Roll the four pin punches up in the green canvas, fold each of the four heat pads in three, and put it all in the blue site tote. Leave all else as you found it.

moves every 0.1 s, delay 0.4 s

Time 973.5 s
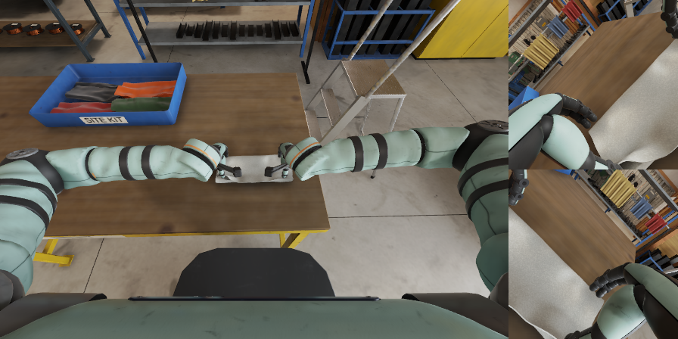C559 R521625330496600501497499600061t513503604i517576606m503576605e596564298 L476625330505600502498502400059t513497605i518425605m504425605e399575293 E500555

R501508496 L500506499
R500507497500500499500 L500506499e502500501
R500506498 L500506499
R500505499 L500505499
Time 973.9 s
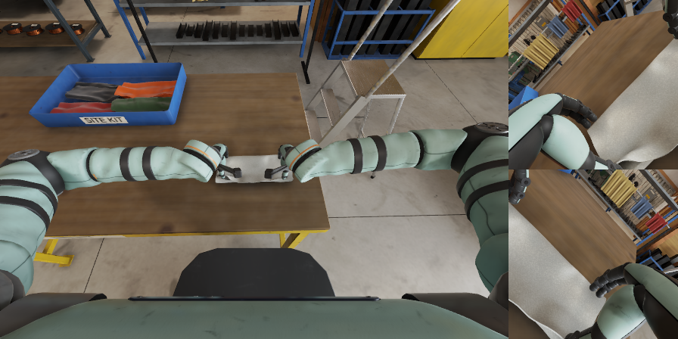C559 R522627329496600501497499600061t513503604i517576606m503576605e596565298 L476626330505600502498502400059t513497605i518425605m504425605e399576293 E500555

R500504500 L500505500
R500503503 L500504501499500500500
R500501505 L500503502
R500500505 L500501502
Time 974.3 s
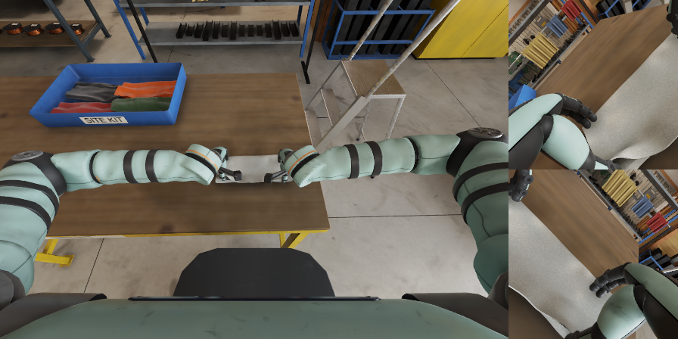C559 R522631329497600501497499600061t513503604i517576606m503576605e596568297 L476629330504600502498502400059t513497605i518425605m504425605e400577293 E500555

R500499504 L501500501
R500499502
L500499499
hold
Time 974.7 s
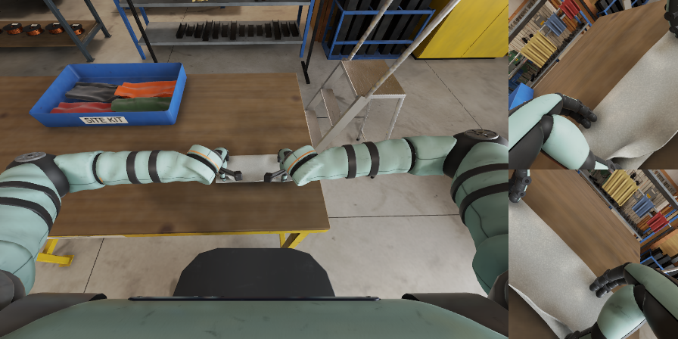C559 R522632331497600501497499600061t513503604i517576606m503576605e596569297 L476632331504600501498501400059t513497605i518425605m504425605e400577293 E500555

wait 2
R500500499 L500500499
L500501499
R500500499 L500502499
R500500499 L500502499
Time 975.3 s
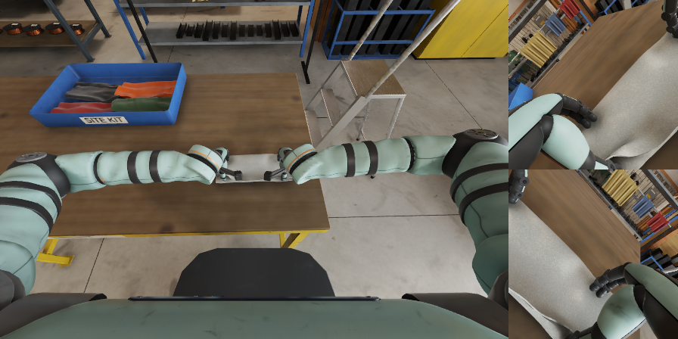C559 R522633332497600501497499600061t513503604i517576606m503576605e595569298 L476632332504600501498501400060t513497605i518425605m504425605e400578293 E500555

R500500499 L500502499
R500500499 L500502499
R500500499 L500502499
R500500499 L500503499m500499500
